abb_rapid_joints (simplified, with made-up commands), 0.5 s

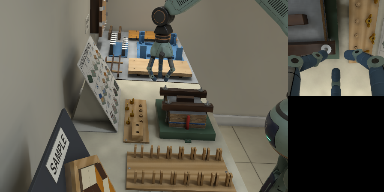R joints 19 41 86 3 52 5, 529 -176 154, -4 4 -100, 90 -43 -5, 36, tips 0 -26 147, 23 13 147, -22 13 146. Torso joints 321. Base. Camera 471 1237 671, 8 -92 -40, -99 -11 7
MoveAbsJ [18.9,40.8,86.3,3.3,52.1,4.7], v10, fine, tool0;
g_MoveTo 35.7;
Set_thumb [0.0,-25.9,146.7];
Set_index [22.6,12.5,146.7];
Set_middle [-22.4,12.9,146.4];
Set_torso [321.2];
Set_base [0.0,0.0,0.0];

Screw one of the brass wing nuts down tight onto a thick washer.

MoveAbsJ [18.6,59.8,58.8,1.5,59.6,-0.7], v300, fine, tool0;
g_MoveTo 36.2;
Set_thumb [0.0,-25.8,146.8];
Set_index [22.2,12.7,145.9];
Set_middle [-23.0,13.5,146.5];
Set_base [0.1,0.0,0.0];
